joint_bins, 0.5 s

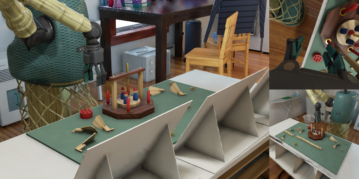R joints 147 43 31 136 -68 -56 -24, 508 -205 141, -1 1 -100, 100 -2 -1, 73. Torso joints 571. Base. Camera 1742 -1377 702, -61 72 -34, 77 64 -2

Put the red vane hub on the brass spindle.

122 153 100 111 104 127 94 166 129 128 128 128
